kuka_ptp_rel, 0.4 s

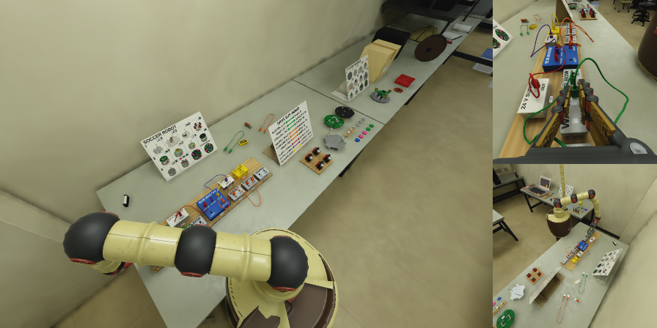R joints -42 74 -6 93 -39 73 -16, 480 181 109, -4 -85 -52, -100 3 2, 15. Torso joints 353. Base. Camera 33 147 1076, 44 -42 -79, -69 -72 1

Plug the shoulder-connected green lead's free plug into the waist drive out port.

PTP_REL {A1 0.09, A2 0.25, A3 -0.02, A4 -0.32, A5 -0.06, A6 0.06, A7 -0.09}
GRIP(0.0)
